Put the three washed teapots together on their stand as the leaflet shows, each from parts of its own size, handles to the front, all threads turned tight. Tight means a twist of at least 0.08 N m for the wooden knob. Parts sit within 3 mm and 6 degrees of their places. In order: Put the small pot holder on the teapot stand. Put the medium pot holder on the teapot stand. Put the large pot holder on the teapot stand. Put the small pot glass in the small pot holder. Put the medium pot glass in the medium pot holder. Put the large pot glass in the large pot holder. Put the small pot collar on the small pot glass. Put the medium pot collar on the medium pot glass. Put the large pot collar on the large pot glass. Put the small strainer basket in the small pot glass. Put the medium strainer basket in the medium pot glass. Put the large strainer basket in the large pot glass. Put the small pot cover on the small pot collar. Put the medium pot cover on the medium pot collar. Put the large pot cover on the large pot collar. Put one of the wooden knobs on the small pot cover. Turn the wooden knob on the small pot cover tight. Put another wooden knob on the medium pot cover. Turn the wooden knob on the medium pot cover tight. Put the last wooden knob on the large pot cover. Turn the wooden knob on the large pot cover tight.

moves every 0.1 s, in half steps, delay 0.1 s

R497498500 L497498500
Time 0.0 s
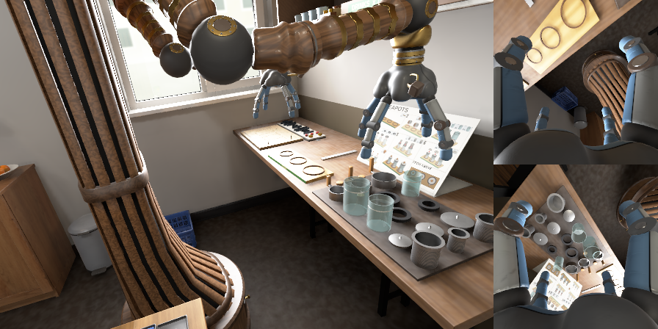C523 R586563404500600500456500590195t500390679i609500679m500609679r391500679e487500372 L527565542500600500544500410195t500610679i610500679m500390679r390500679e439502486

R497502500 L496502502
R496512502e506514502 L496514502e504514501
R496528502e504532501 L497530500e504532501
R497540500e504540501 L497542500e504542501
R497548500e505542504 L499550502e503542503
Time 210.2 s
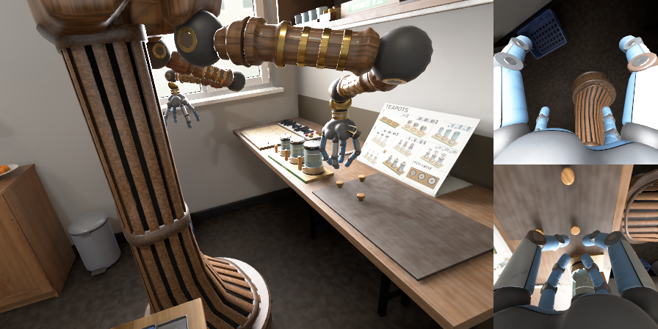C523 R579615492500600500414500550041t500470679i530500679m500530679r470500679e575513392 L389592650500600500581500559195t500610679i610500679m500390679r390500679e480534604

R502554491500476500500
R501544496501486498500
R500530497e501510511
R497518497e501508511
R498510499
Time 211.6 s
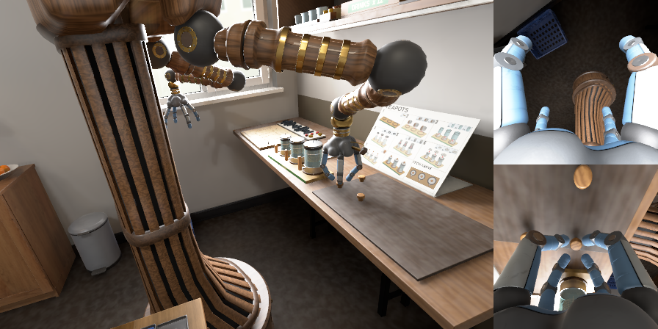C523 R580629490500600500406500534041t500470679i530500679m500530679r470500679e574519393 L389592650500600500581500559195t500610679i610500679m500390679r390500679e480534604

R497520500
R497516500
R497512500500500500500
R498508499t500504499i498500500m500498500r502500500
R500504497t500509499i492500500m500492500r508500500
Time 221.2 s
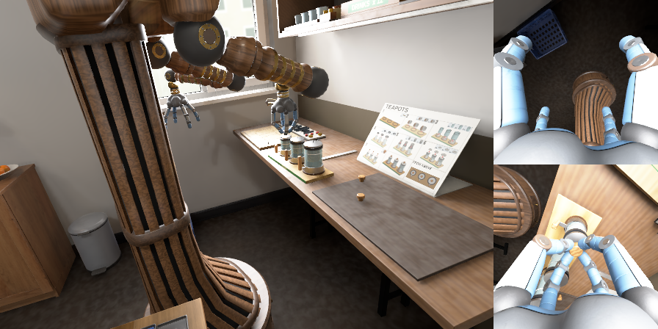C523 R540606594499600500600501495019t500481677i520500677m500520677r481500677e553534490 L388592650500600500581500559195t500610679i610500679m500390679r390500679e480534604

R498508496498584499500e485524503
R499508494498568499500t500518489i475502485m499473482r524499485e486520504
R499506494501542498500t500507496i489501495m500488494r511499495e492512504
R499502494500516500500t500499500i500500501m501500500r500500501
R501500496t500499500i501500500m500501500r499500500
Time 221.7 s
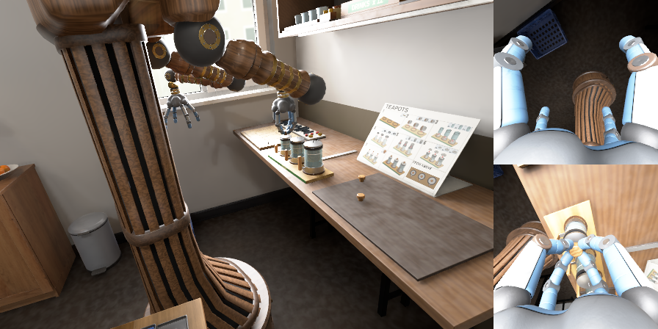C523 R540606594500600500573500431020t500481677i520500678m500521678r480500678e551539489 L388592650500600500581500559195t500610679i610500679m500390679r390500679e480534604

R500498497t500499499i501500499m500501499r499500499
Rt500499500i501500499m500502500r498500499
R498496496501498498500t500496500i504500500m500504500r495500500
R498496496501478498500t500494501i506501501m500506501r494500501
R498496496500452500500m500504501
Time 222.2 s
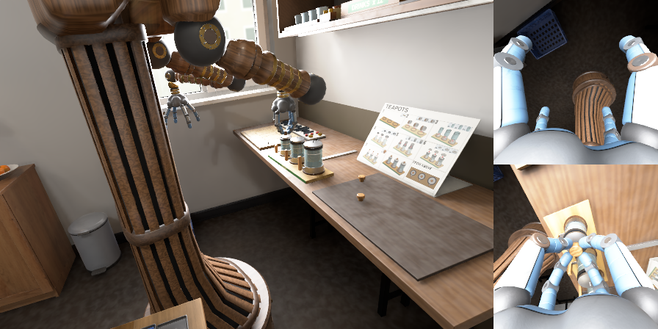C523 R540605594500600500572500431027t500477678i524499678m500524678r477500678e551539489 L389592650500600500581500559195t500610679i610500679m500390679r390500679e480534604

R500496497500430500500t500497501e511468509
R500498497500414500500i501500500
R500498497500408500500m500501500e509472508
R500500497500408500500
R501496498500408500500e504478508
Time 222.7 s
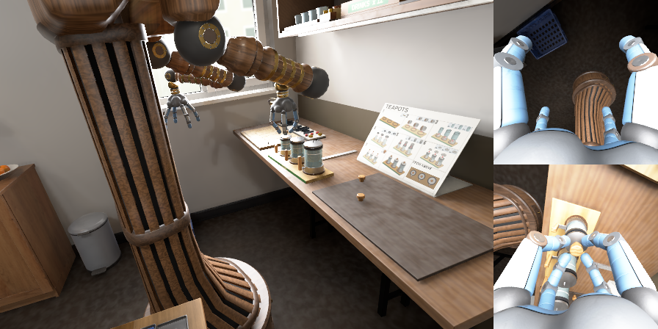C523 R540605593500600500600500493036t500472679i528500679m500528679r472500679e554533490 L388592650500600500581500559195t500610679i610500679m500390679r390500679e480534604

R498498496499406502500
R500498497500406500500e504480508
R500498497502408501500
R500498497500408500500e502482507
R500498497500406500500
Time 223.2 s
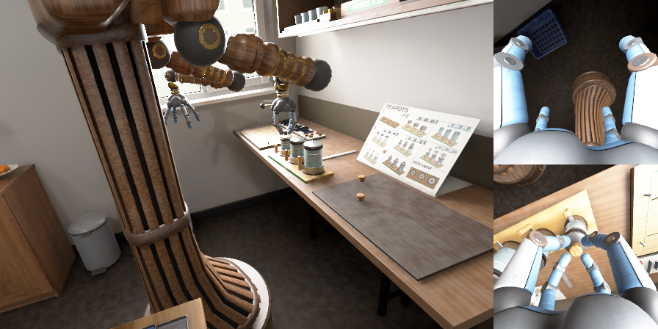C523 R540605594500600500567500574037t500472679i528500679m500529679r472500679e556528490 L388592650500600500581500559195t500610679i610500679m500390679r390500679e480534604

R500496497500406500500e501482508
R498498496499408502500
R500498497500408500500e500484510
R500498497500406500500
R500498497500406500500
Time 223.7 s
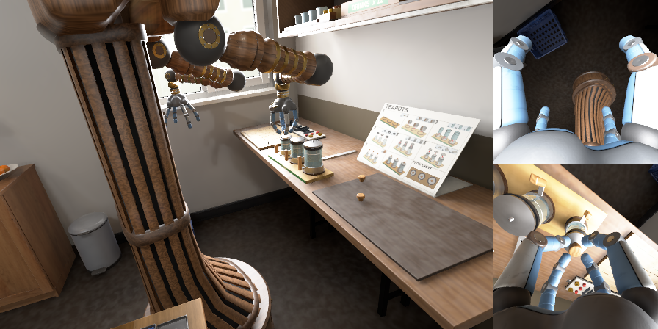C523 R540605594500600500482500598037t500472679i528500679m500529679r472500679e558523491 L388592650500600500581500559195t500610679i610500679m500390679r390500679e480534604

R498498499500408500500e499486507
R500498497500408500500
R498498496500406500500e499486507
R498498496500406500500
R500496497500408500500
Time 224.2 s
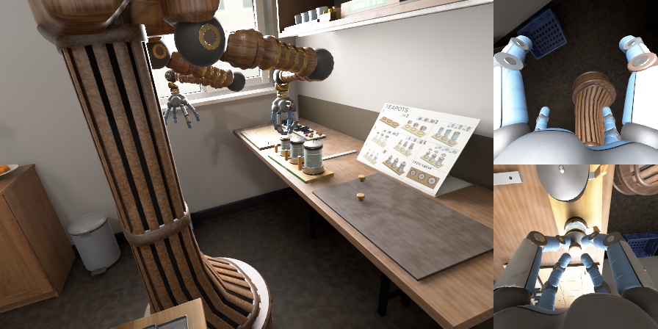C523 R540605594500600500411500546037t500472679i528500679m500529679r472500679e559519492 L388592650500600500581500559195t500610679i610500679m500390679r390500679e480534604

R500498497500408500500e498490506
R500498497500406500500
R500498497500406500500e498490506
R498498496502408501500
R498496499502408501500e498492506
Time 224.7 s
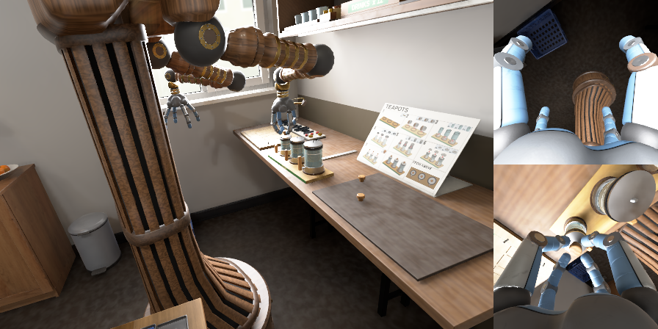C523 R540605594500600500409500458037t500472679i528500679m500529679r472500679e559516492 L388592650500600500581500559195t500610679i610500679m500390679r390500679e480534604

R500498497500406500500
R500498497500412500500t500505500i495500500m500496500r505500500
R498500496500426500500t500510500i490500500m500490500r510500500e497494503
R498500496500448500500t500508500i492500500m500491500r508500500
R500500497501476498500t500506497i491500496m500491496r509500496
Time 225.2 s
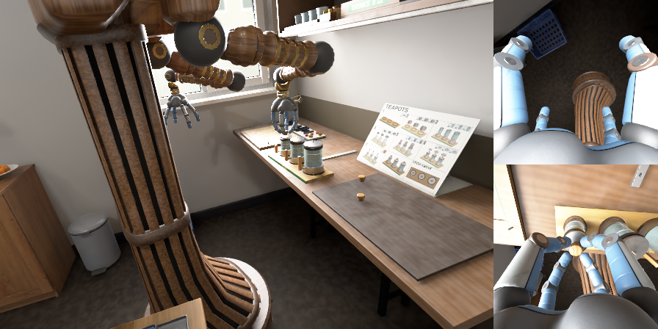C523 R540605594500600500471500404029t500477679i524500679m500525679r476500679e559513493 L388592650500600500581500559195t500610679i610500679m500390679r390500679e480534604

R500504497t500513492i480500488m500480488r520501488
R500508497t500521486i469500479m500470479r531501479
R500508497t500522486i468500478m500469479r532501478
Rt500521487i469500479r531501479
hold
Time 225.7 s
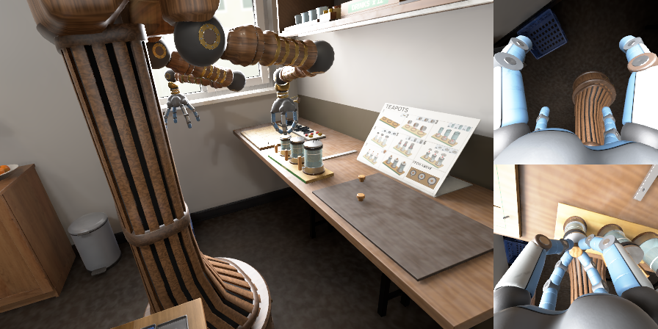C523 R540606594500600500482500402020t500481677i520500677m500520677r480500677e559514493 L388592650500600500581500559195t500610679i610500679m500390679r390500679e480534604

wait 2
R500508497499506502500
R500508497500528500500
R498508496500552500500
R498508496500574500500
R498508496500590500500
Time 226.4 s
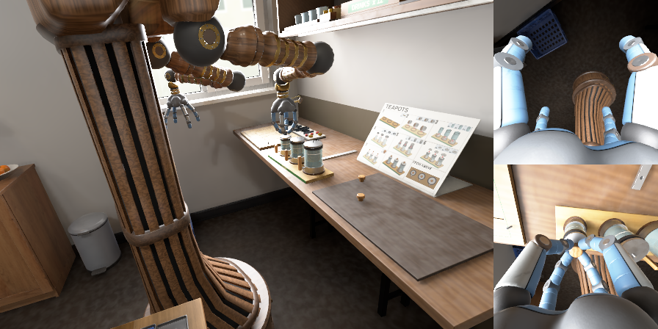C523 R540606594500600500462500407020t500481677i520500677m500520677r480500677e559515493 L388592650500600500581500559195t500610679i610500679m500390679r390500679e480534604

R498508496500596500500
R498508496500596500500
R498508496500596500500e493516502
R498508496500596500500e492514506
R498508496500594500500e492518504
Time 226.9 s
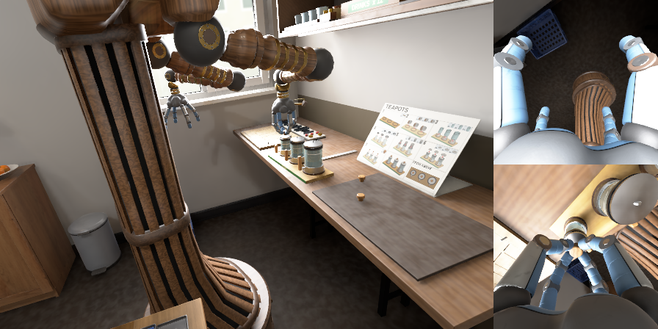C523 R540606594500600500404500471020t500481677i520500677m500520677r480500677e558519492 L388592650500600500581500559195t500610679i610500679m500390679r390500679e480534604

R497508497500594500500e492520501
R498508499500596500500e490520502
R500508497500596500500e490520502
R498508496500596500500e491520505
R497508497500596500500e490522502
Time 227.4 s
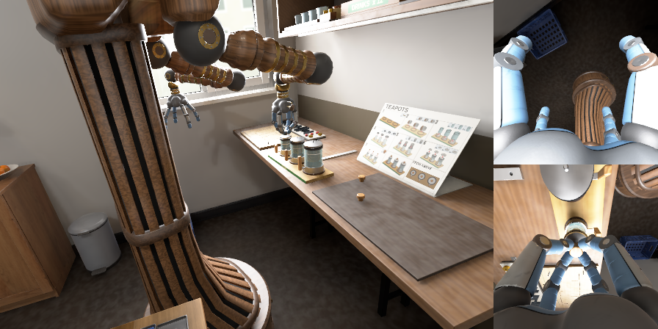C523 R540606594500600500418500558020t500481677i520500677m500520677r481500677e557523491 L388592650500600500581500559195t500610679i610500679m500390679r390500679e480534604

R497508497500596500500e490522502
R500508497500594500500e490522500
R500508497500594500500e489522501
R498508499500596500500e489522501
R498508499500596500500e489522501
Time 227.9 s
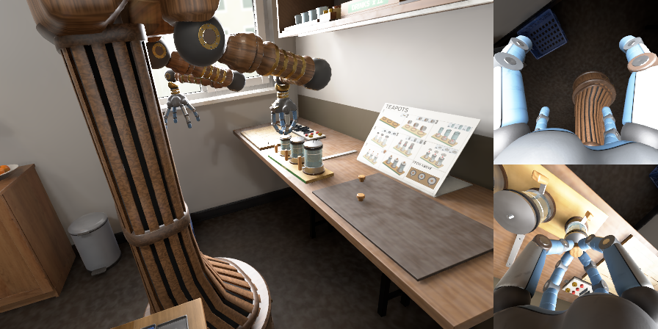C523 R540606594500600500496500600020t500481677i520500677m500520677r480500677e556527491 L388592650500600500581500559195t500610679i610500679m500390679r390500679e480534604

R500508497500596500500e489522501
R498508496501596498500e488526498
R498508496501596498500e487526500
R500508497500596500500e486524501
R500508497500594500500e485524503
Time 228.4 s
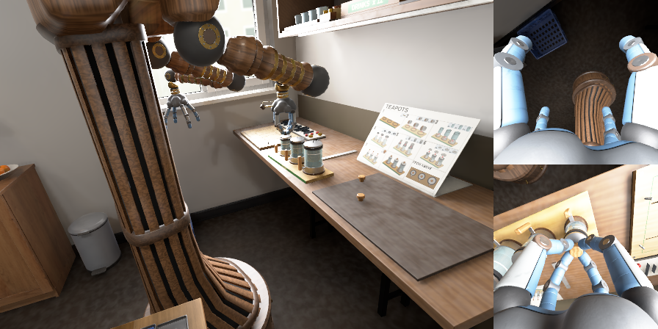C523 R540606594500600500577500564020t500481677i520500677m500520677r480500677e554533490 L388592650500600500581500559195t500610679i610500679m500390679r390500679e480534604

R498508496500594500500e486524501
R498508496500596500500e486526501
R500508497500598500500m500470480r531500479e483526502
R498508496500598500500e482526503
R498508496498588499500e482524503
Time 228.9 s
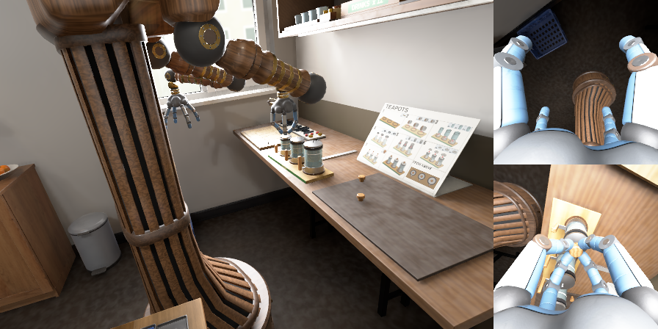C523 R540606594499600500598501478020t500481677i520500677m500520677r480499677e551539490 L388592650500600500581500559195t500610679i610500679m500390679r390500679e480534604

R498508496498574499500t500519489i472499482m500472483r528500482e485520503
R499506494501546498500t500509495i487500493m500487493r513500493
R498502496501518498500t500499500i500500501m500500501r501500500
R498500496i501500500m500501500r499500500
R500498497t500499500i501500500m500501500r499500500
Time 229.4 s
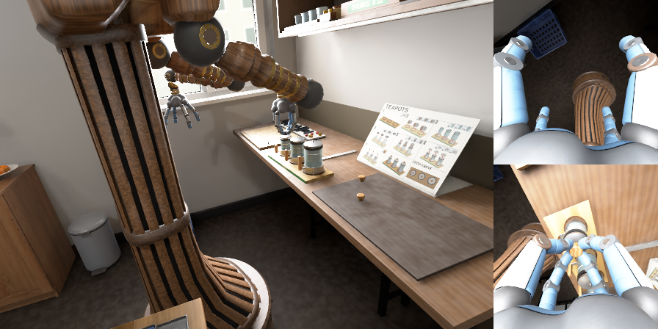C523 R540606594500600500572500430022t500480678i521500678m500521678r480499678e549543489 L388592650500600500581500559195t500610679i610500679m500390679r390500679e480534604

R500496497t500499499i501500499m500502499r498500499
R498494496t500497499i503500499m500503499r497500499
R498496496500482500500t500494500i505500500m500506500r494500500
R500498497500454500500t500495501i505500501m500504501
R500498497500432500500t500497501m500503501r496501501e515466507
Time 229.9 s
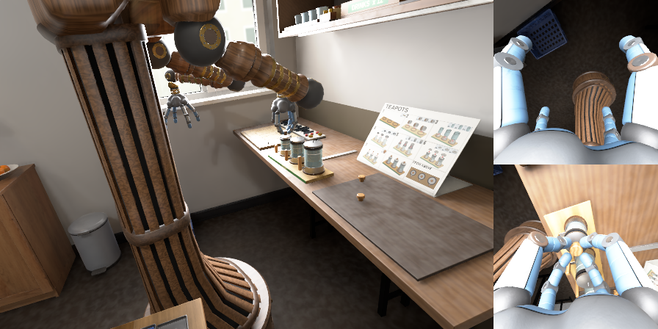C523 R540605594500600500579500438033t500474677i526500678m500527678r474499678e549543489 L388592650500600500581500559195t500610679i610500679m500390679r390500679e480534604

R500498497500416500500t500498501
R501496496500408500500e513470506
R498498496499406502500
R500498497499408502500i501500500
R500498497500408500500e506476508
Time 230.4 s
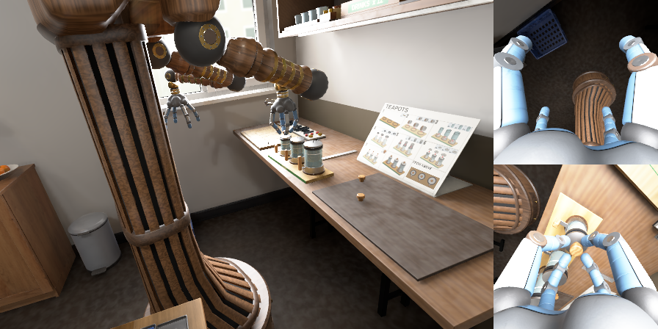C523 R540605594500600500598500518037t500471679i528500679m500528678r472500678e553535490 L388592650500600500581500559195t500610679i610500679m500390679r390500679e480534604

R500498497502406501500
R500496497502406501500
R498498496500408500500e504478508
R500498497500408500500
R500496497500406500500
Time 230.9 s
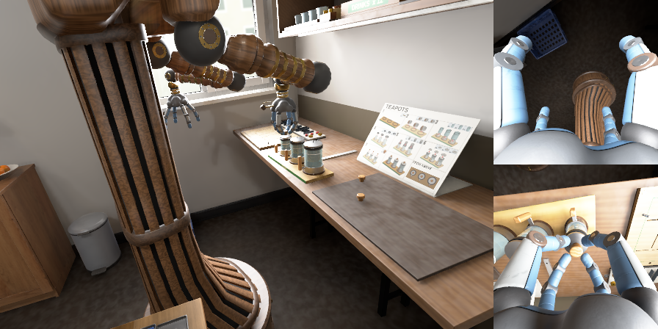C523 R540605594500600500546500589037t500471679i529500679m500528678r472500678e556530490 L388592650500600500581500559195t500610679i610500679m500390679r390500679e480534604

R500498497500406500500e502482510
R500498497500408500500
R500498497500408500500e501482508
R498498496500406500500
R500496497500406500500
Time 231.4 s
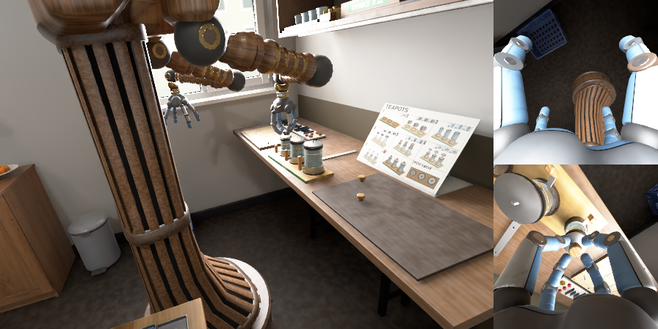C523 R540605594500600500458500591037t500471679i529500679m500528678r472500678e557524491 L388592650500600500581500559195t500610679i610500679m500390679r390500679e480534604

R500498497500408500500e500484510
R500500497500408500500
R500498497500406500500
R500498497500406500500e498486509
R500498497500408500500
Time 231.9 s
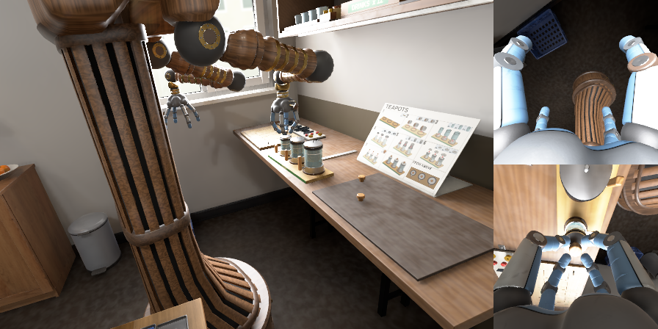C523 R540606594500600500402500522037t500471679i529500679m500528678r472500678e558521491 L388592650500600500581500559195t500610679i610500679m500390679r390500679e480534604

R498496499500408500500
R497498497500406500500e498492506
R498498496500406500500
R500498497500408500500e499486504
R500498497502408501500
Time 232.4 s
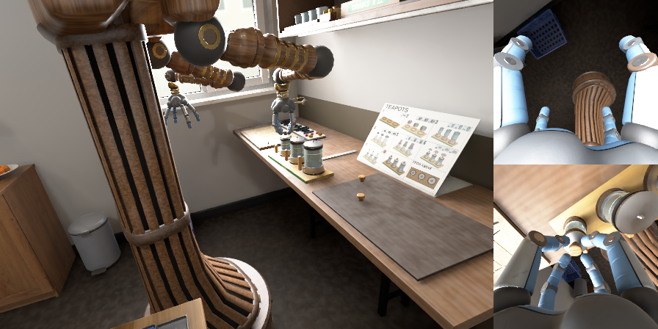C523 R540605594500600500423500437037t500471679i529500679m500528678r472500678e559517492 L388592650500600500581500559195t500610679i610500679m500390679r390500679e480534604

R500498497502412501500t500504500i496500500m500497500r503500500
R500496497500424500500t500510500i491500500m500491500r509500500e496492507
R500498497500444500500t500511500i489500500m500489500r511500500
R500500497500474500500t500504498i493500497m500494497r506500497
R498506496t500510493i483500490m500483490r516500490
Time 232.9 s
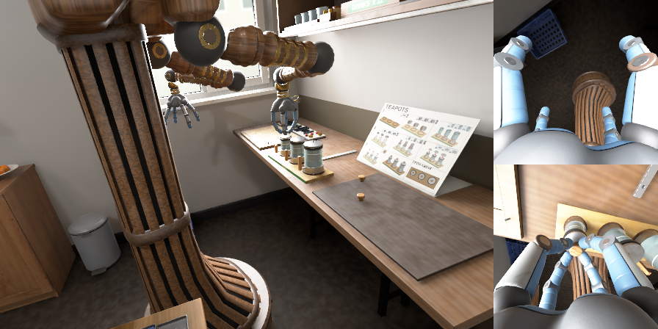C523 R540605594500600500481500402023t500480679i521500679m500522680r479500679e559514493 L388592650500600500581500559195t500610679i610500679m500390679r390500679e480534604

R498510496t500519488i473500482m500472482r527500483
R498510496t500521487i470500480m500469480r530500481
hold
R498508496500500500500
hold
hold
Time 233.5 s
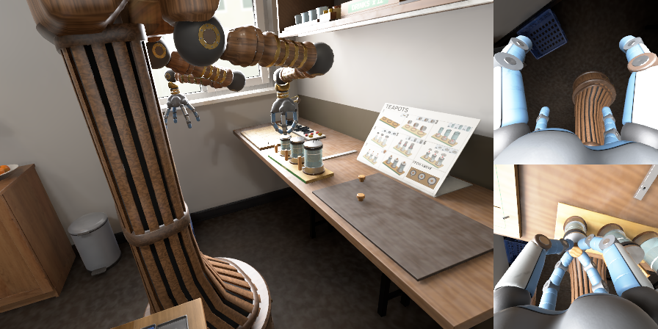C523 R540606594500600500482500402020t500481677i520500677m500520677r480500677e559515493 L388592650500600500581500559195t500610679i610500679m500390679r390500679e480534604

R498508496500528500500
R498508496500556500500
R498508496500576500500
R498508496500590500500
R498508496500596500500
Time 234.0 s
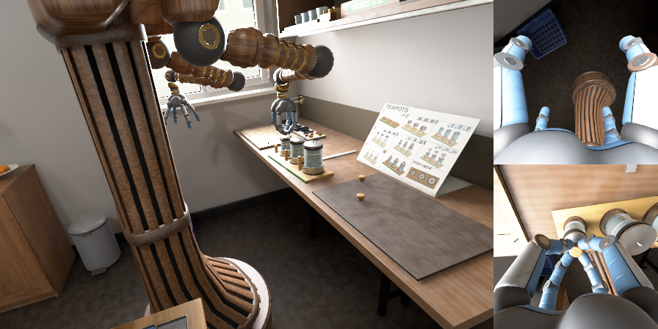C523 R540606594500600500440500420020t500481677i520500677m500520677r480500677e559517492 L388592650500600500581500559195t500610679i610500679m500390679r390500679e480534604

R498508496500596500500
R498508496500596500500e492518504
R498508496500596500500e492514506
R498508496500596500500e492518504
R498508496500596500500e492522501
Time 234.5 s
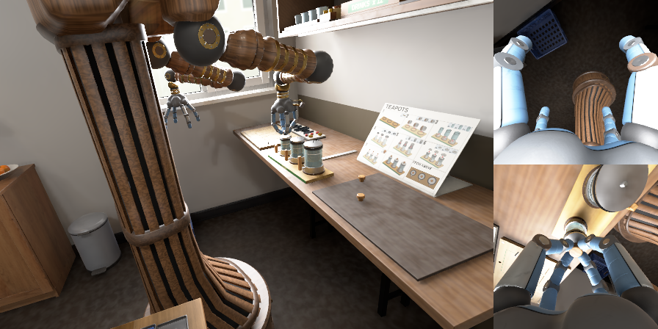C523 R540606594500600500400500499020t500481677i520500677m500520677r480500677e558521491 L388592650500600500581500559195t500610679i610500679m500390679r390500679e480534604

R498508496500596500500e491520505
R497508497500596500500
R498508499500596500500
R500508497500596500500e489522504
R498508496500596500500e489518507
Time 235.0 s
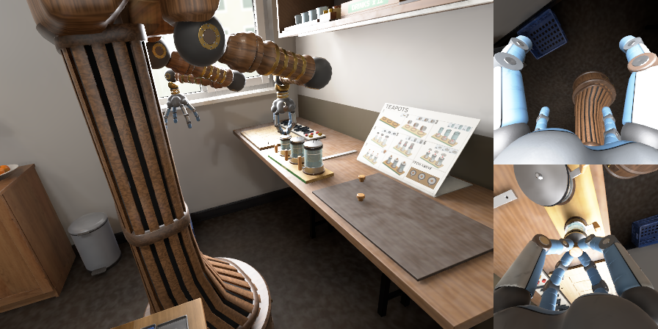C523 R540606594500600500438500578020t500481677i520500677m500520677r480500677e557526491 L388592650500600500581500559195t500610679i610500679m500390679r390500679e480534604

R498508496500596500500e489520504
R498508496500596500500e487524503
R500508497500594500500e487526500
R500508497500594500500e487524503
R498508496500596500500e487524503
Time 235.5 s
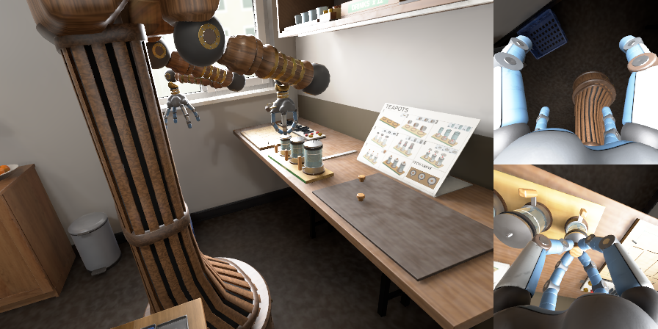C523 R540606594500600500524500597020t500481677i520500677m500520677r480500677e555531490 L388592650500600500581500559195t500610679i610500679m500390679r390500679e480534604

R497508497500596500500e485524503
R498508499500596500500e485522503
R498508496500596500500e485526503
R498508496500596500500e483528502
R500508497500596500500e483526502
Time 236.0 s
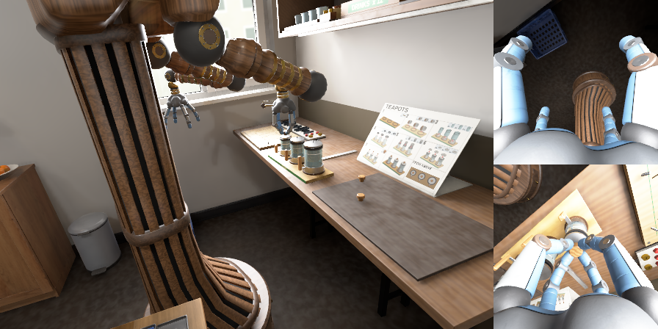C523 R540606594500600500591500540020t500481677i520500677m500520677r480500677e552537490 L388592650500600500581500559195t500610679i610500679m500390679r390500679e480534604

R498508496500596500500e482526503
R498508496500598500500e482526503
R498508496501598498500e481528505
R498508496500588497500e481524505
R498508496500574500500t500518489i473500483m501473482r526501484e483520504
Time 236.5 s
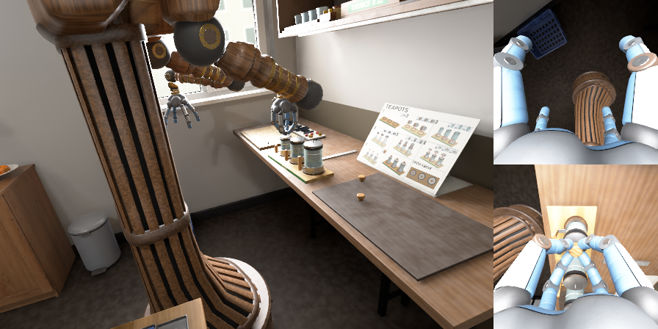C523 R540606594500600500588500452020t500481677i520500677m500520677r480500677e548543490 L388592650500600500581500559195t500610679i610500679m500390679r390500679e480534604

R500506497500548500500t500508495i487500493m501487493r512500493e489512504
R500504497t500499500i500500501m499500500r500499500
R498500496500504500500t500499500i501500500m500501500r499500500
R498498496t500499500i501500500m500501500r499500500
R498496496t500499499i502500499m500502499r499500499
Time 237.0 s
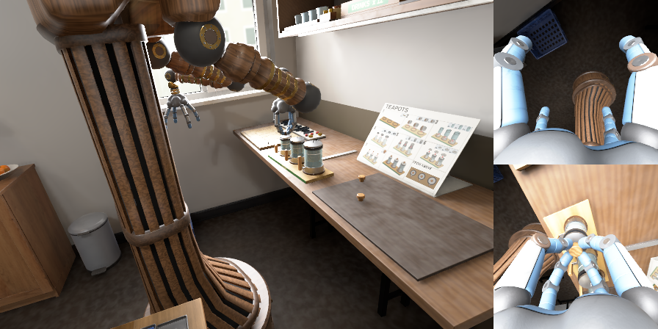C523 R540606594500600500571500429024t500478678i522499678m500522678r478500677e547546490 L388592650500600500581500559195t500610679i610500679m500390679r390500679e480534604

Rt500497500i503500500m500503500r497500500
R498496496500482500500t500497500i503500500m500503500r497500500
R498498499500454500500t500497500i503500500
R498498499500430500500t500497501i503500501m500503501r497500501e516466506
R500498497500412500500i503501501m500503501r497500501
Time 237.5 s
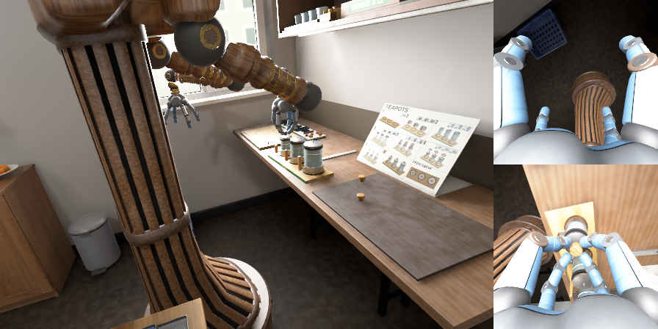C523 R539606594500600500586500449031t500474677i525499678m500525677r475500677e547545490 L388592650500600500581500559195t500610679i610500679m500390679r390500679e480534604

R503496497500406500500t500498501e516468503
R501498496500406500500m500502501r498500501
R500496497502406501500e512476505
R498496499502406501500t500499500i501500500
R500498497500408500500
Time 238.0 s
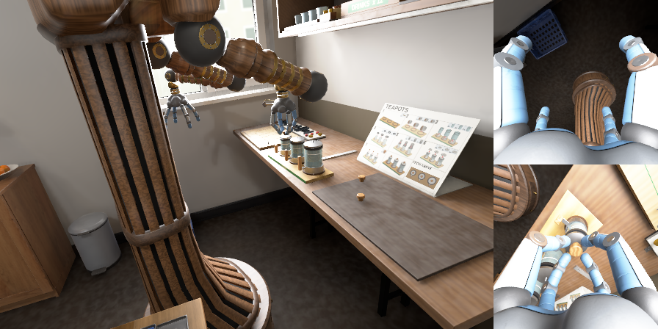C523 R540606594500600500593500536037t500472679i528500679m500528679r472500679e552537490 L388592650500600500581500559195t500610679i610500679m500390679r390500679e480534604

R500498497500408500500e506474508
R500498497499408502500
R500498497500406500500
R498498496500406500500e505480507
R500498497500408500500
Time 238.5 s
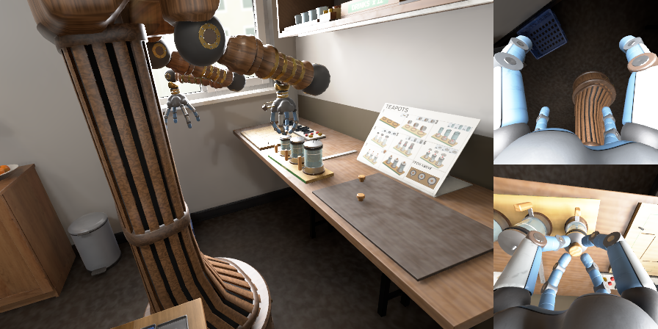C523 R539606594500600500528500596037t500471678i529500679m500528679r472500679e555531490 L388592650500600500581500559195t500610679i610500679m500390679r390500679e480534604

R500496497500408500500
R498498496500406500500e502482507
R500498497500406500500
R500498497500408500500
R500498497500408500500e502482507
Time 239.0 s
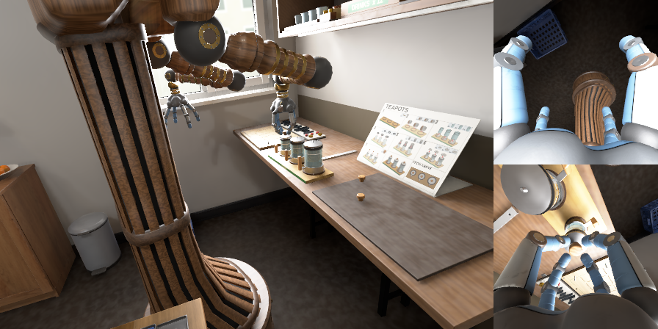C523 R540606594500600500442500581037t500471678i529500679m500528679r472500679e557526491 L388592650500600500581500559195t500610679i610500679m500390679r390500679e480534604

R500498497500406500500
R500496497500406500500
R498498496500408500500e499486507
R500498497500408500500
R500498497500406500500
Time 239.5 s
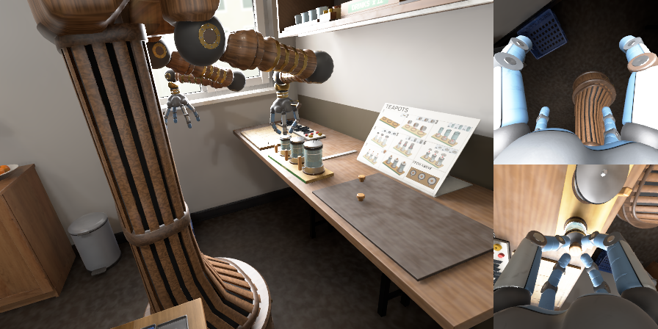C523 R540606594500600500400500504037t500471678i529500679m500528679r472500679e558521491 L388592650500600500581500559195t500610679i610500679m500390679r390500679e480534604

R498498496500406500500e499488507
R500498497500408500500
R500498497500408500500e498488509
R500498497500406500500
R500496497502412501500t500504500i496500500m500495500r505500500
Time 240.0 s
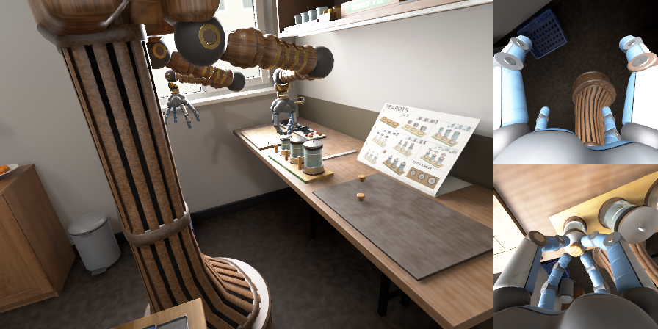C523 R540606593500600500436500423037t500471678i529500679m500528679r472500679e559518492 L388592650500600500581500559195t500610679i610500679m500390679r390500679e480534604

R498498496502426501500t500510500i490500500m500489500r510500500e498492509
R500500497500448500500i491500500m500492500r508500500
R500500497500476500500t500505498i491500496m500491496r509500496
R500504497t500512492i481499488m500480487r520500488
R500508497t500520487i470499480m501469479r530501480
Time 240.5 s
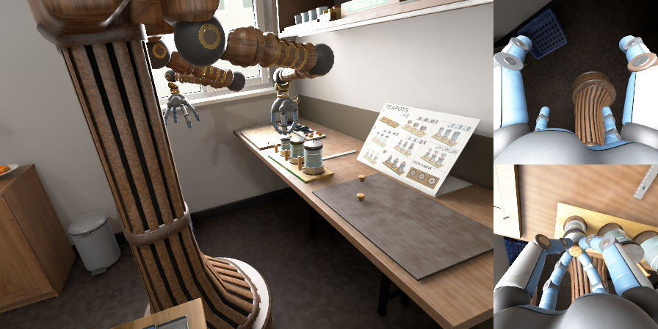C523 R540606594500600500481500402023t500479678i521500678m500521679r479499679e559516492 L388592650500600500581500559195t500610679i610500679m500390679r390500679e480534604

R500508497t500521487i469500480m501468479r531501479
R500512497m501469479
R498514496
R498514496
hold
